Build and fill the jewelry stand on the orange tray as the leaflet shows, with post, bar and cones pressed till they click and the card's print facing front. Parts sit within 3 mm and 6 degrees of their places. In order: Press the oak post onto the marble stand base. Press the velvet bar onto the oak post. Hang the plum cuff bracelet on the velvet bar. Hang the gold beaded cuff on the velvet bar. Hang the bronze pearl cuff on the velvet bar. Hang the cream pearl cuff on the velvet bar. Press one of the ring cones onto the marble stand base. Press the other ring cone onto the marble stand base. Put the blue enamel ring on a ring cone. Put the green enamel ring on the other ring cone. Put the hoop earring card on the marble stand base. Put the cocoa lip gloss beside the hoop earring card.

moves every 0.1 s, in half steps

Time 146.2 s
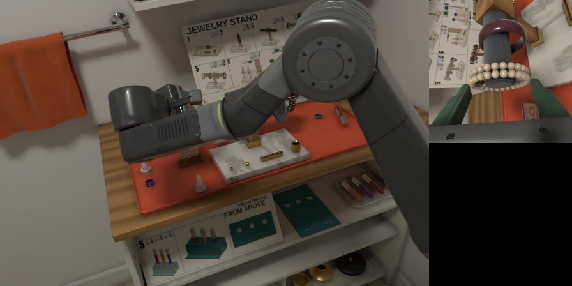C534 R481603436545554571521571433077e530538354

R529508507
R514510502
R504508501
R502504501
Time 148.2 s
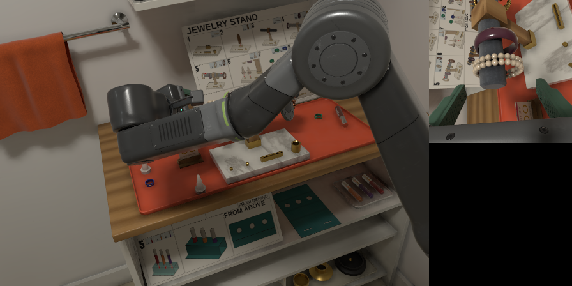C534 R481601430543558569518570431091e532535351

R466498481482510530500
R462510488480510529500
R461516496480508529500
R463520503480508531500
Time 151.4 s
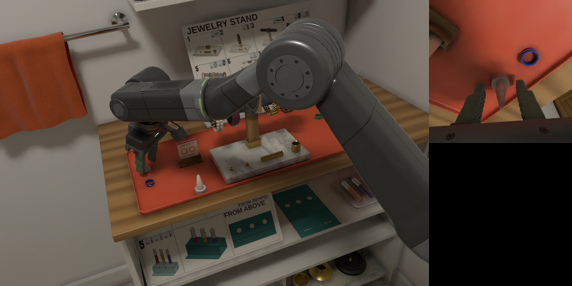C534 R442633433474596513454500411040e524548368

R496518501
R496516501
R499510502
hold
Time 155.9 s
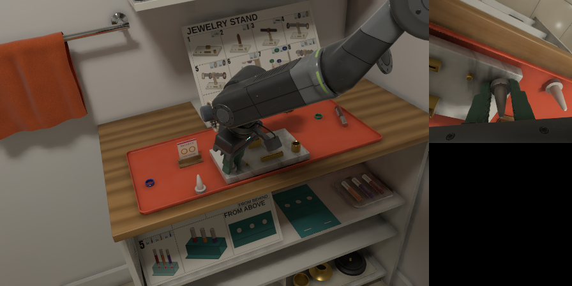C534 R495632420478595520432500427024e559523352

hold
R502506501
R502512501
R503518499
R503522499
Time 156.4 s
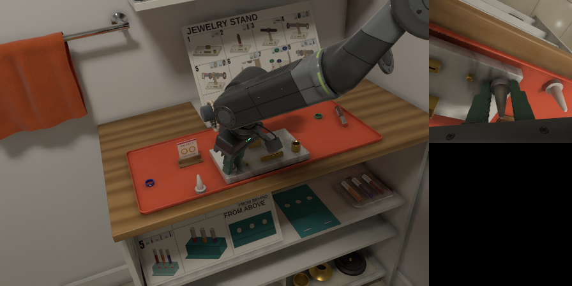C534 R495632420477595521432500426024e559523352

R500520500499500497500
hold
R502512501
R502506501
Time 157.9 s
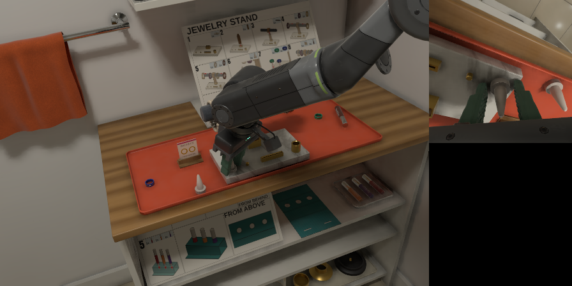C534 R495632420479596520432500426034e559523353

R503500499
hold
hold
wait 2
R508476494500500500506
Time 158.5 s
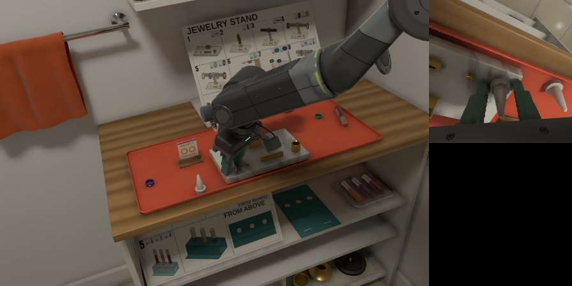C534 R495631420479596520432500426033e559523353

R512452489
R508432482501506503500
R498428474501512503500
R470448463502518501500
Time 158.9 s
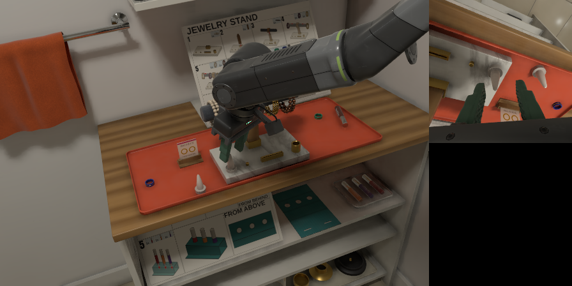C534 R495617415479595522428500431039e566519346

R441476454502524501500
R431496453501524503500
R437504459501520503500
R457518478501514503500
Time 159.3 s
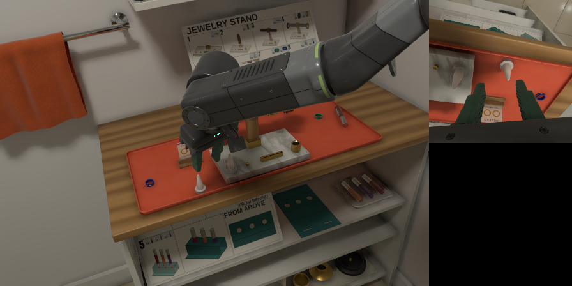C534 R482616407482595526418501443039e560521343

R475528494499508502500
R489520501500504500500
hold
hold
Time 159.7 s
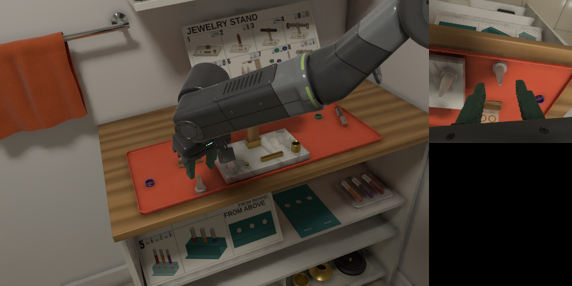C534 R478620406483595528416501446039e556522344

hold
R498518506
R497536510
R496544511497500501500
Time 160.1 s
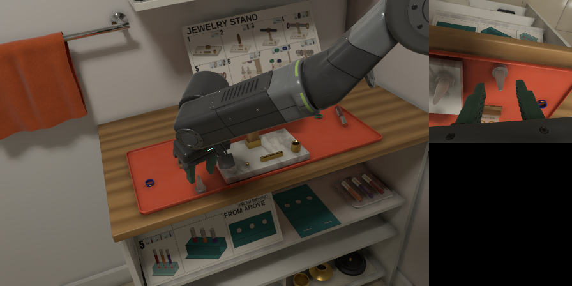C534 R478624407483595528416501446039e553523346

R494542513
R494542513
R494538511
R495530509
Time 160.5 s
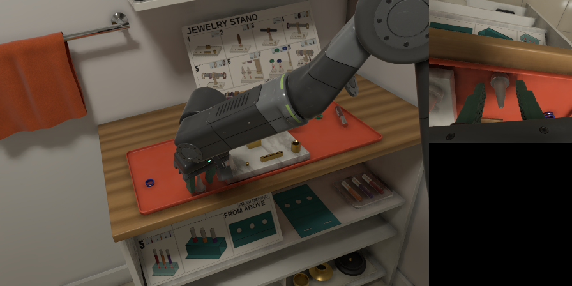C534 R476635410483595527416500446039e548526349

R498522506
hold
R502502501
R500498500
hold
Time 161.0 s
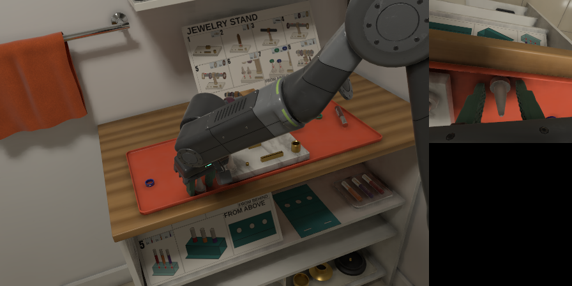C534 R475637411483595527416500446039e546527350

hold
hold
R503498499500500500476
hold
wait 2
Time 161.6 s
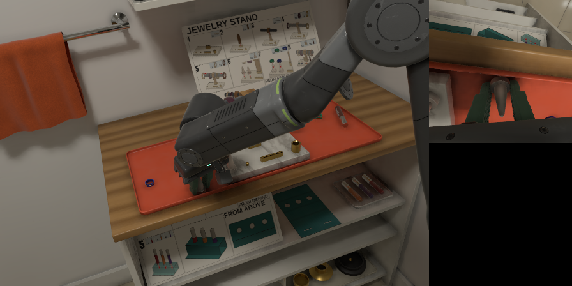C534 R476637411483595527416500446024e546527350

hold
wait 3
R509470499500494500500
R520440496500488500500
R540424492500480500500
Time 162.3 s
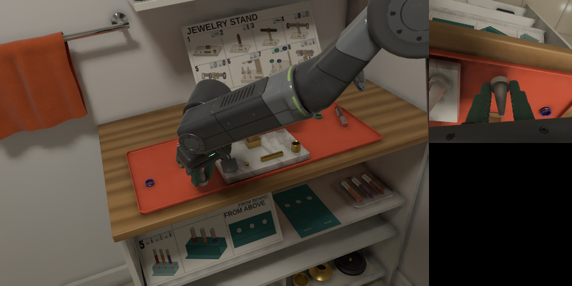C534 R477630410481595526418500442024e551525349

R556424490500472500500
R570432497500470500500
R577450509500470500500
R571488535501470498500
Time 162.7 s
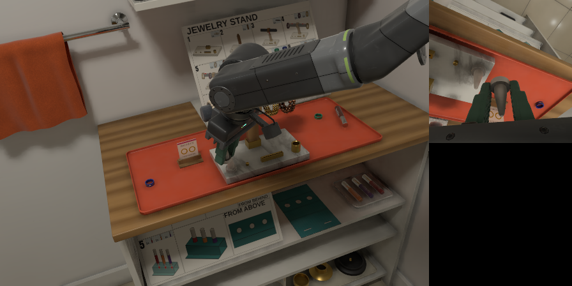C534 R494616411475595521436499424024e568518343

R560522557501470498500
R547540559501472498500
R537542549500476500500
R523538533500484500500
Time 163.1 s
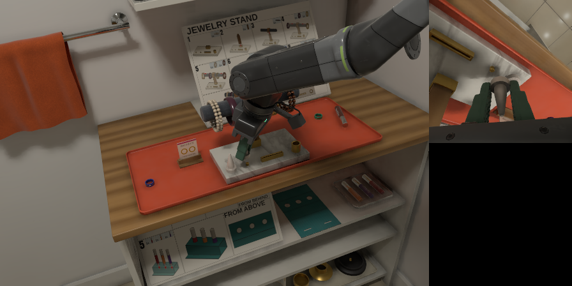C534 R503624423472595515452499412024e568520350

R512532516500492500500
R505520506
R504508501
hold
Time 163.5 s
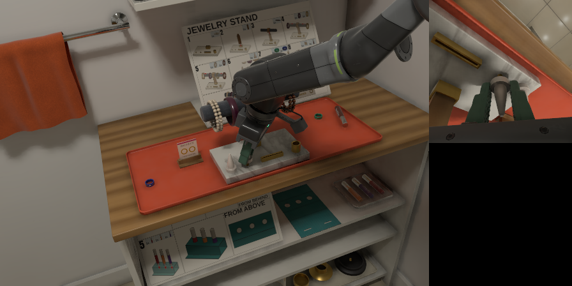C534 R504628424472595514454499411024e566521353

hold
hold
R501504498500498500500
R501508498
R503508499
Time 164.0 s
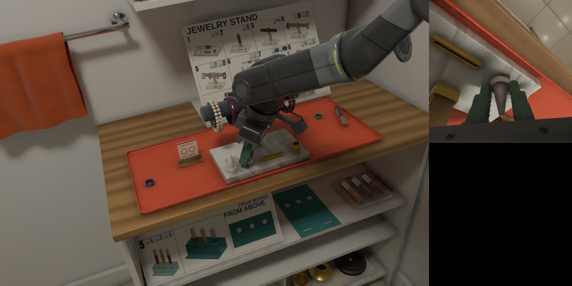C534 R504629424472595514454500411024e565521353

R503508499
R503508499
R500508500
hold
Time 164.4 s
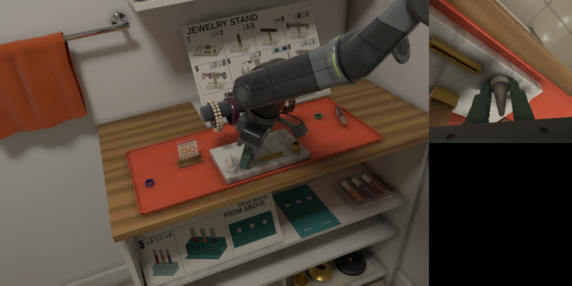C534 R504631424471595514454500411024e564521354

hold
hold
R503506499
R503512499
R503518499
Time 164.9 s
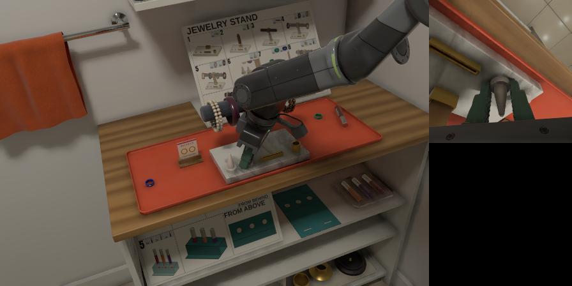C534 R504632424471595515454500411024e564521354

R503522499
hold
hold
R501512498
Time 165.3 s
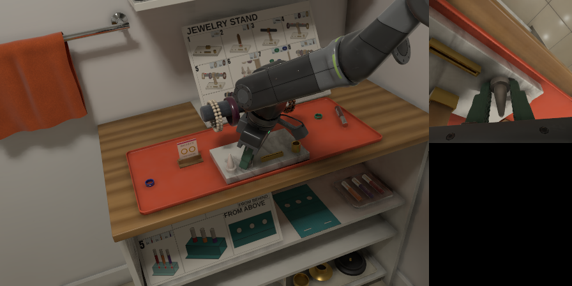C534 R504632424471594515454500411024e564521354

R501506498
R501500498
R503496499
hold
R503494499
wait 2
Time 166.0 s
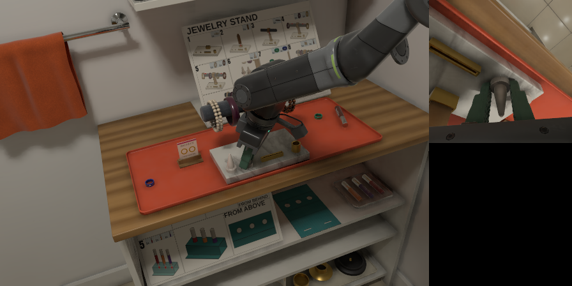C534 R504632424471595514454500411024e564521354

R501498498500500500510
hold
R501500498
hold
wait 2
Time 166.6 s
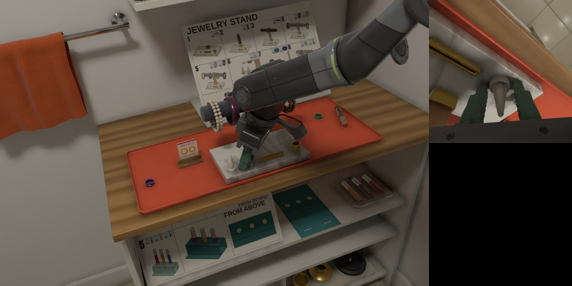C534 R504632424472595514454500411034e564521354

hold
hold
R509474497
R513448492
R502432480
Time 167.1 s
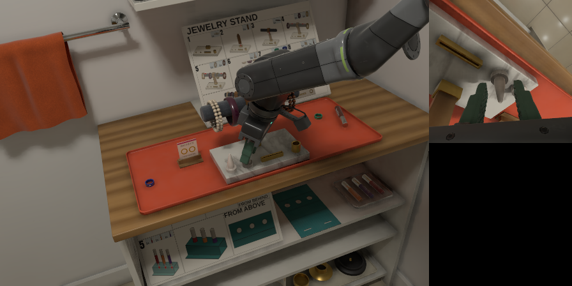C534 R505625423471595514454500411034e567520351

R480434469
R449458461
R423484459498500499500
R411502464499500497500
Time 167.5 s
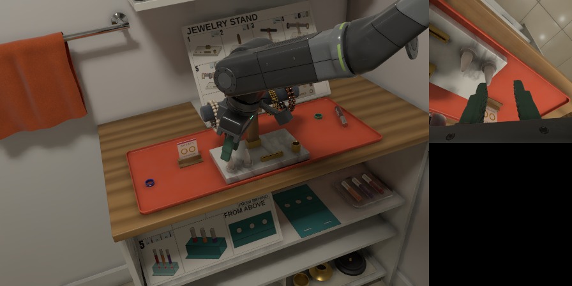C534 R492617414472595514454500411034e567519347

R405506474
R403506488
R404506499
R405506510498500499500
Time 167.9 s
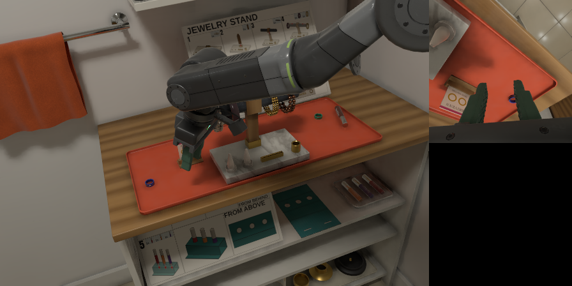C534 R473619412473595514454500411034e554524350

R404506518
R409508522
R420512521
R443520516
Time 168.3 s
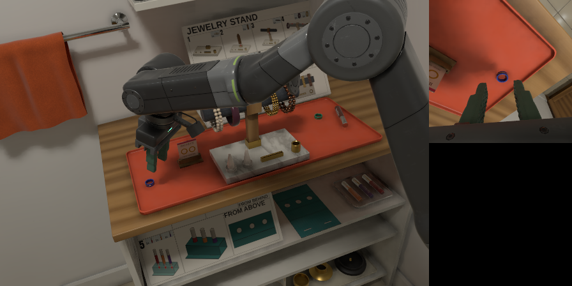C534 R453621417474596513454500411034e538533356

R463528509500500500500
R484518505
hold
hold
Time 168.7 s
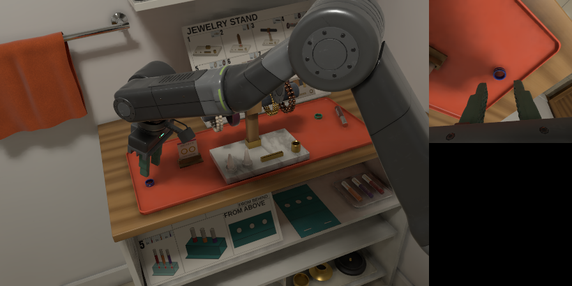C534 R448625419474596513454500411034e533537358

hold
R497518503502500501503
R492536506
R490542505
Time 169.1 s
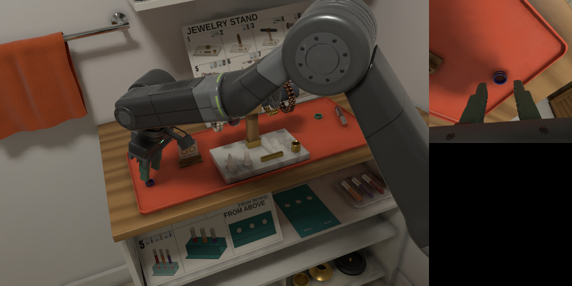C534 R446630419474596514454500411034e531539359

R492538506
R494532505
R495522503
R497510501
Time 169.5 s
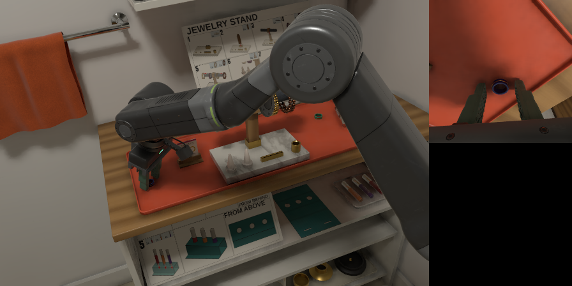C534 R445637420474596514454500411037e527542361

hold
hold
hold
R503498499500498500475
hold
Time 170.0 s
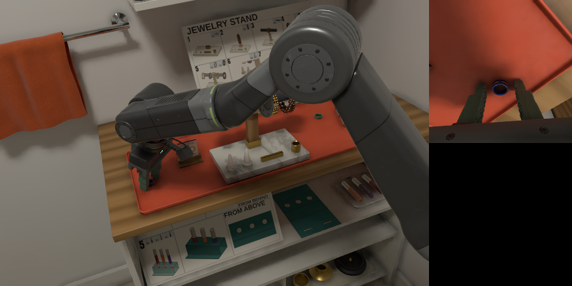C534 R445637420474596514455500411037e527542361

hold
hold
hold
hold
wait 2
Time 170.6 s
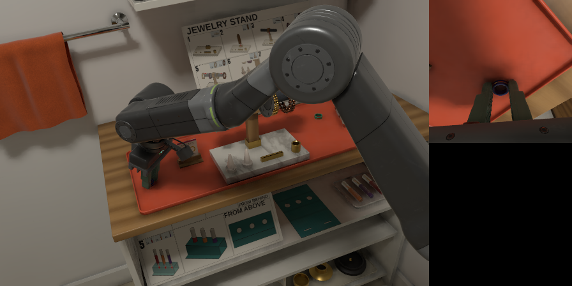C534 R445637420474596514455500411021e527542361

R511474497500502500500
R527450494500504500500
R552442487500508500500
R573448481500510500500
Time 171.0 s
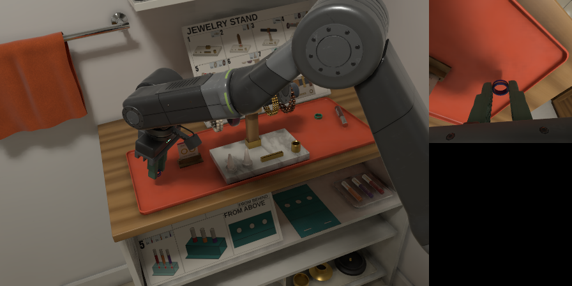C534 R453627418474596515451500413021e534536358

R582454478500510500500
R586458481500510500500
R588462486500512500500
R591466491498512499500
